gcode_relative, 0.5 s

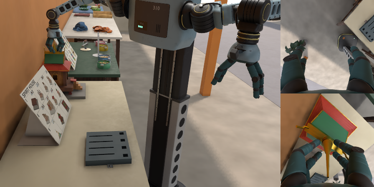R 162 -716 1044, 0 1 -100, -100 6 0, 32, tips 19 -24 131, 19 24 131, -19 22 131, -19 -23 131. L 303 504 1216, 0 0 -100, 0 -100 0, 112, tips 19 66 131, 19 -66 131, -19 -66 131, -19 66 131. Base. Camera 1070 760 1500, -70 -58 -40, -66 75 6

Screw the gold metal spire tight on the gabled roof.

T1 G91 G1 X-14.1 Y-7.5 Z1.7 A0.0 B0.0 C53.7 S36.5
